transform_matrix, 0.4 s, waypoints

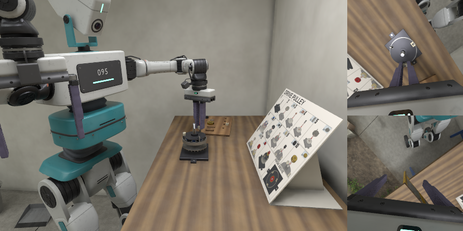R 320 -340 1101, 0 0 -100, 44 90 0, 128. L 404 280 935, 0 0 -100, -98 18 0, 15. Camera 765 -570 1273, -48 83 -30, 87 49 -5
right matrix: -0.898 0.440 -0.003 0.320 0.440 0.898 0.002 -0.340 0.004 0.001 -1.000 1.101; gripper: 0.128
left matrix: -0.177 -0.984 0.000 0.404 -0.984 0.177 -0.005 0.280 0.004 -0.001 -1.000 0.935; gripper: 0.015

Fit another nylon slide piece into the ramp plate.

right matrix: -0.898 0.440 -0.003 0.320 0.440 0.898 0.002 -0.340 0.004 0.000 -1.000 1.101
left matrix: -0.176 -0.984 0.001 0.405 -0.984 0.176 -0.004 0.280 0.004 -0.002 -1.000 0.925; gripper: 0.007
